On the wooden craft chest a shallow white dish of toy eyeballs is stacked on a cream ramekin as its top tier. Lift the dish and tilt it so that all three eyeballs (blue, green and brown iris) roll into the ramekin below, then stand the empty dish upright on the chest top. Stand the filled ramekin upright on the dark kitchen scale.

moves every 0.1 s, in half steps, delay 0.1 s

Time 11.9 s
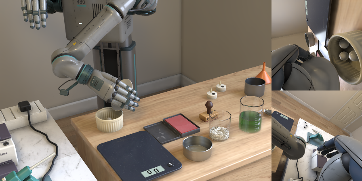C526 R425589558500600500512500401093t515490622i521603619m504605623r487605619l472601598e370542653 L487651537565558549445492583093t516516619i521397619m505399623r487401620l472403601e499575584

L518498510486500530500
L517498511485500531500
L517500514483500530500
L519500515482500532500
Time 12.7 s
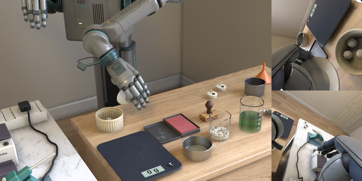C526 R425589558500600500512500401093t515490622i521603619m504605623r487605619l472601598e370542653 L493652542531591529450489586093t516516619i521397619m505399623r487401620l472403601e535571592

L518510528480502528500
L518512528480502528500
L518522528480502528500
L517534527481500526500
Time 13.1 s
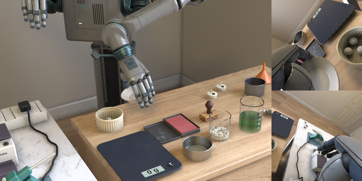C526 R425589558500600500512500401093t515490622i521603619m504605623r487605619l472601598e370542653 L495654547513598515454492588093t516516619i521397619m505399623r487401620l472403601e553578603

L510544519485500519500
L504552511492500509500t497489502i499517504m499501500r502503500
L502542504497500503500e503520500
L500526500
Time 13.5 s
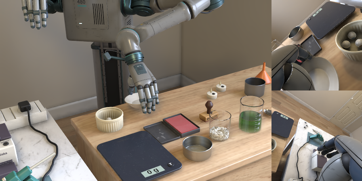C526 R425589558500600500512500401093t515490622i521603619m504605623r487605619l472601598e370542653 L497664552496600502455496589093t515517619i521398619m504399623r487401620l472403601e563587610

L500514500
hold
hold
hold
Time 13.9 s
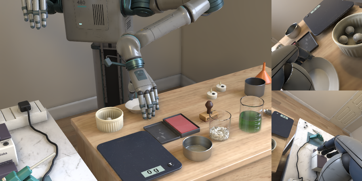C526 R425589558500600500512500401093t515490622i521603619m504605623r487605619l472601598e370543653 L497668552496600502455496589093t514517619i522398620m504399623r488402620l472403601e563589609

L500500500
L500504500t499488502r500503501
L500508500
L500508500
L500500500
